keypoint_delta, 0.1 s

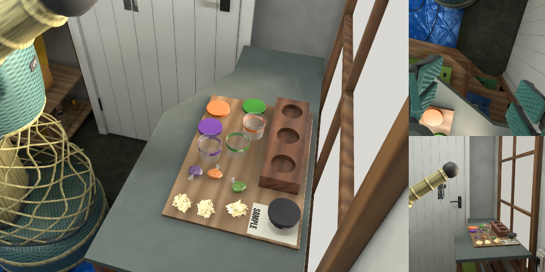R -206 518 1117, -1 100 0, 33 0 94, 86. Camera 1631, 0 71 70, 100 -1 0

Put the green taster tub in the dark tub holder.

R533517460476499509523500486
